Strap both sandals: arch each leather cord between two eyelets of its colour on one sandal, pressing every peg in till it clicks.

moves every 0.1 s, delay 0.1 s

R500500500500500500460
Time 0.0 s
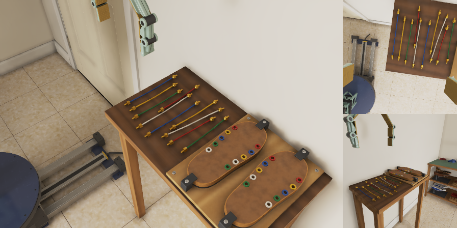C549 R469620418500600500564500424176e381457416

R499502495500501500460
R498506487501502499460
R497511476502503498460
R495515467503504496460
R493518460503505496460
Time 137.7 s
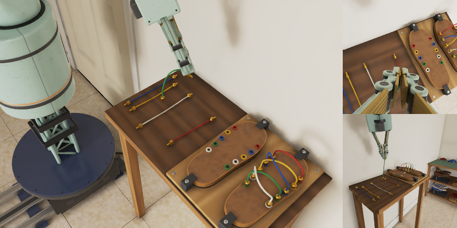C549 R508636407535593487507484401003e437450442

R513503470497518508500
R513506471498518509500
R512511473500518509500
R511515476501518508500
R511518479503518508500
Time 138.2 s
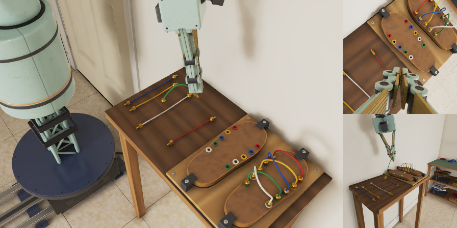C549 R514640393514596478478481404003e449456439

R511519482504517507500
R510520483506517507500
R509520483507516506500
R511519482508516506500
R514520480509513508500
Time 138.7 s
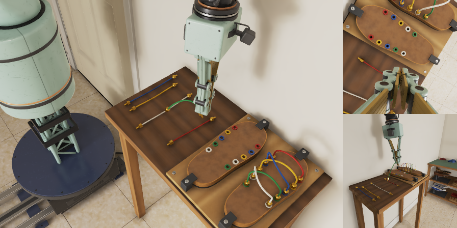C549 R519649383495599486452485414003e463469428

R518522476510509510500
R520523473511505511500
R520521473512503511500
R520518475513501510500
R519517477513500509500
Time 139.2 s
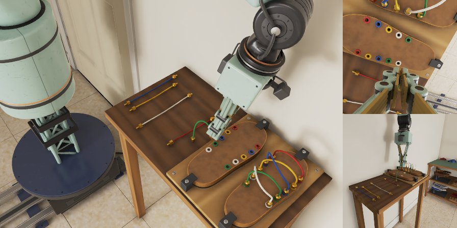C549 R527659371475597507441491420003e479492410

R517515478513499509500
R516516479510499507500
R516516481507499504500
R513515485
R509512488
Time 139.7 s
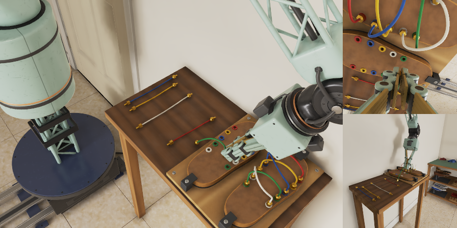C549 R537667360462588526442499419003e491522393

R505508494
R502503497499500499500
hold
hold
hold
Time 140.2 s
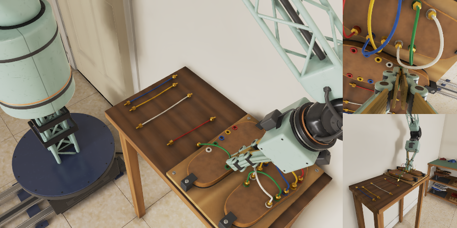C549 R539670357462588527442500418003e493528391

hold
R500502501
R500504501
R500506500
R500505500
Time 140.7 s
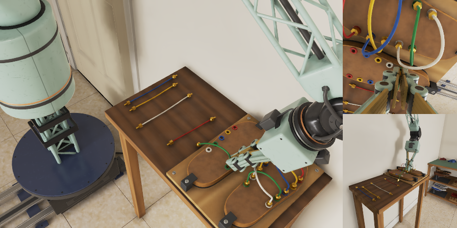C549 R539671357462589527442500418003e493528391

R500505500
R500506500
R500507500
R499507500
R499508501
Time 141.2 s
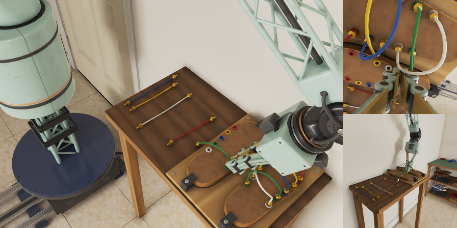C549 R539673357462588527442500418003e494530391

R498511501
R498513502
R498512502
R498513502500500500500
hold
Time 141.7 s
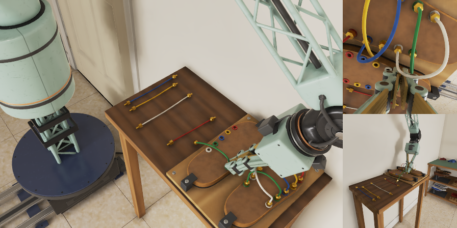C549 R539675357462588527442500418003e494531390

hold
R499506501
R500500500
R500498500
R500497500
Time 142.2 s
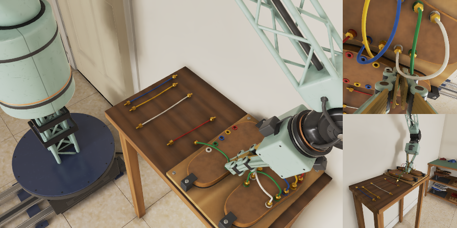C549 R539675357461588527442499418003e494532390

hold
hold
hold
hold
hold
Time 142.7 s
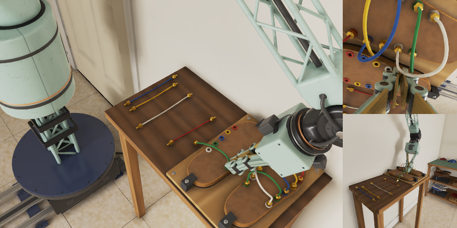C549 R539674357462588527442500418003e494530391

R500501500
R500502500500500500507
hold
hold
hold
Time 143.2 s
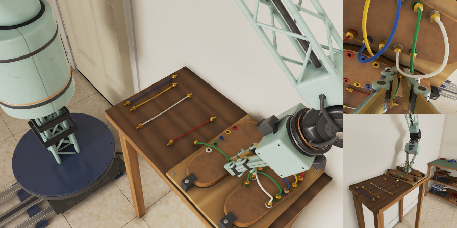C549 R539675357462588527442500418010e494530390

R501499500
R503492499
R503484499499501499513
R497476504497504495500
R489473512495507492500
R483475518492509490500
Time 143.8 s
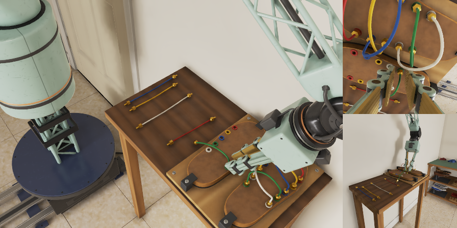C549 R539670357464590526440500420023e492525392

R480481521491510489500
R477492524490511489500
R475500526490511489500
R475510527490511490500
R476515526490510491500
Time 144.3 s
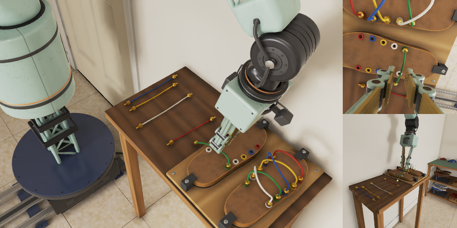C549 R529663369486598515427500432023e476493403

R479518523491509493500
R483519519493507495500
R489518513495504497500
R495516507
R499510503500500501500
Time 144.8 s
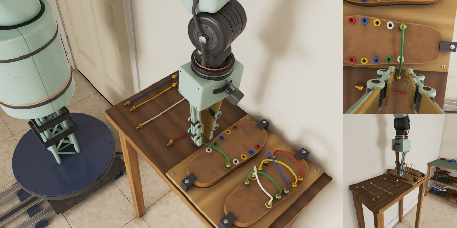C549 R519671379499600502418500443023e471484411

hold
R500500500
hold
hold
hold
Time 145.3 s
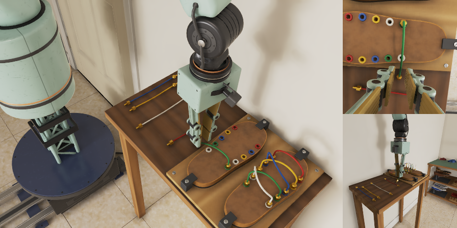C549 R518674380499600501418500443023e473486411

R498508502501501500486
R496516504502502501500
R496519504
R498514502
R499507501
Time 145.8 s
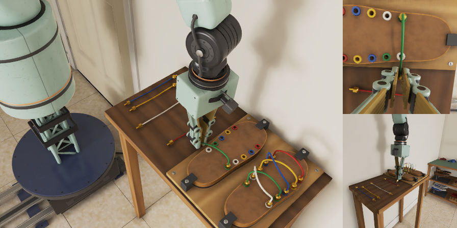C549 R517680382498600503417500444009e475489409

hold
hold
R500500500500500500495
hold
hold
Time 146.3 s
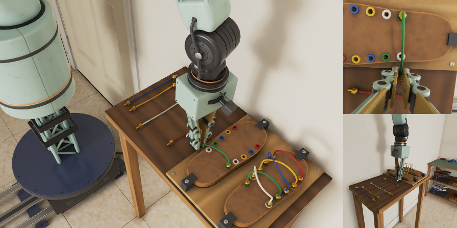C549 R517681382498600502417500444006e476490408

hold
hold
hold
hold
hold
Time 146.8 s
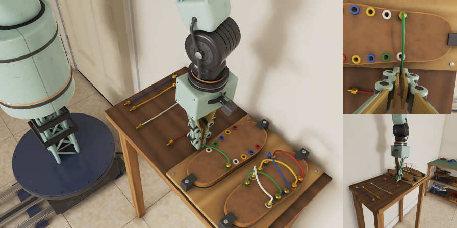C549 R517681382498600503417500444003e476490408

R502493499
R503486498500500498500
R503483497498502494500
R502485498496503490500
R502486499494504488500
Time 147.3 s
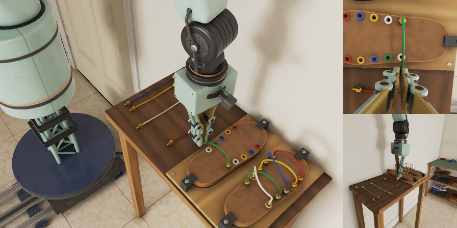C549 R518676381503600501416503446003e473487410

R502486500491504487490
R502486499488504487500
R503485500486503488500
R505486501486502489500
R504490500485501491500
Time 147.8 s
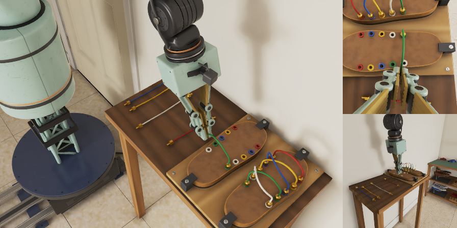C549 R520669381523596484415512449002e467477417

R508492500484500493500
R509495500482500496500
R510499500482500497500
R510501500484499498500
R508502500486499499500
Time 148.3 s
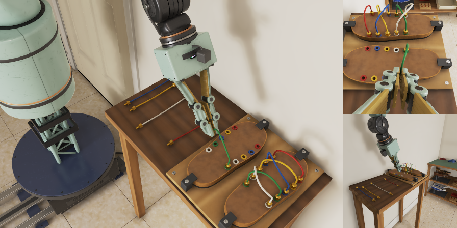C549 R524665381534583457416507446002e474478426

R508504500489499499500
R506507500493500499500
R504510500
R503508500499500500500
hold
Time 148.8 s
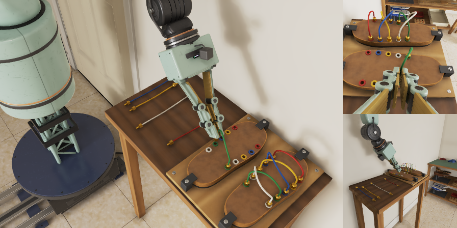C549 R527668381536576446417500445002e484486431

hold
hold
R500503499
R500506498
R500507499
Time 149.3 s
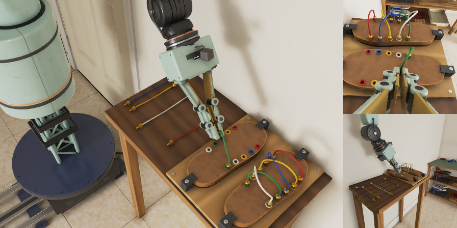C549 R527669381536576446417500445002e485487431

R500506500
R500505500
R500506500
R500506501
R500507501
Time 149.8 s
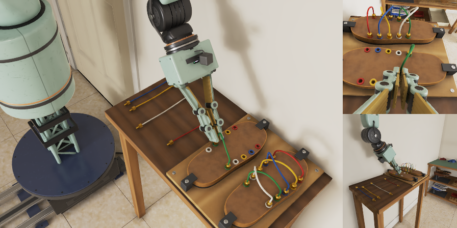C549 R527672380536576446417500445002e487490430

R500509500
R500511499
R501512498
R502513497
hold
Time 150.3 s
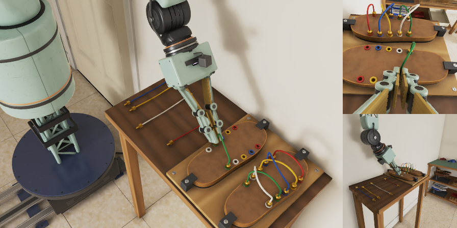C549 R527674381536576446417500445002e489492430

hold
R501506497
R500500499
R500498499
R500498499
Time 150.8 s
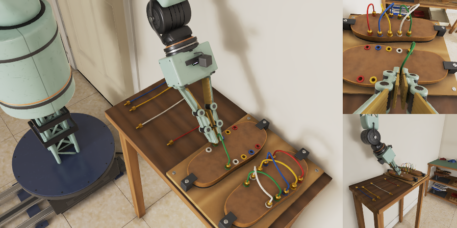C549 R527673381536576446417500445002e489491430

hold
hold
hold
R500501499
R500502500500500500510
R500502500500500500507
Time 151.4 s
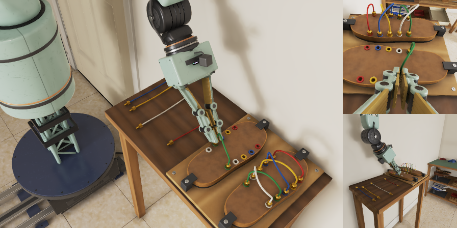C549 R527673381536577446417500445002e488491430

hold
R500502499
R500500500
R497495505
R494490512500499501500
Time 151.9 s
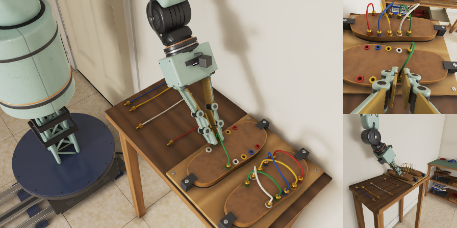C549 R527674381536577446417500445009e489491429

R491489519502495503500
R490493521504490504500
R492496519505486505500
R493497517506483505500
R496499513506482505500
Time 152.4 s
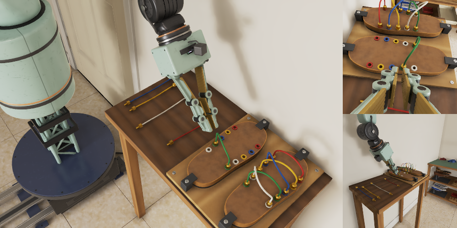C549 R523670389538580454424498435009e483484432

R495499512506481505500
R495499512505480504500
R495499512505480503500
R494499512505480502500
R494500512504480502500
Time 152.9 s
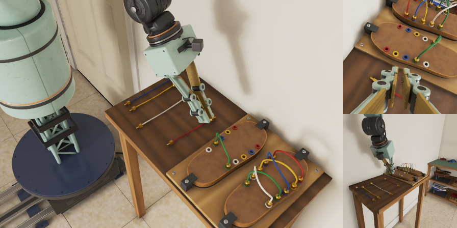C549 R521669396544586473449499414009e474479425

R494499512503480501500
R494500513503480500500
R494500513503480499500
R494500514503480498500
R494500514504480496500
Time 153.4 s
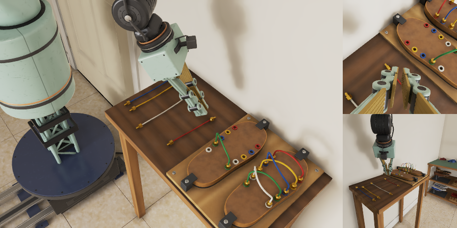C549 R518669402548587490477501403009e467477416

R493501514504480495500
R493501514504481494500
R493501515504481493500
R493502514505481492500
R492502513505482491500
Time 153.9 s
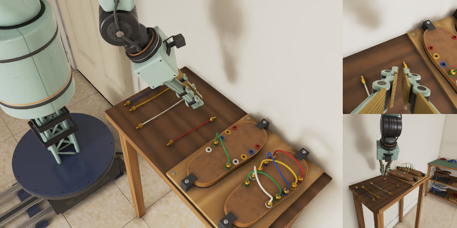C549 R515669410554583512514505401009e463480405

R492502513506483489500
R493502513506484488500
R493502512506484487500
R493502512506485486500
R493503511506486485500
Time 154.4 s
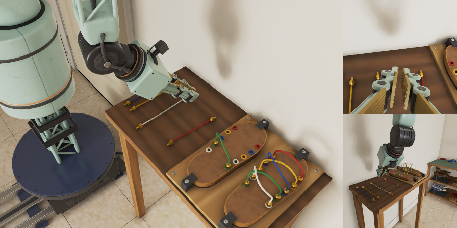C549 R511669417562571534542506410009e460491388

R493503512506488485500
R493504514506489485500
R493505515506490486500
R494510516506493489500
R496514517505496494500
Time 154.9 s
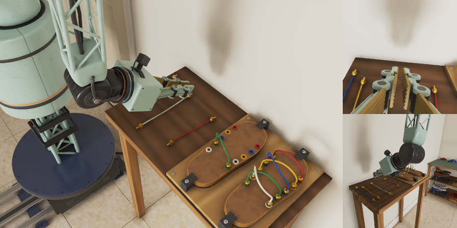C549 R508671423568552552561500421009e459510369

R499516513503498497500
R502514507
R502509502
R501504501
hold
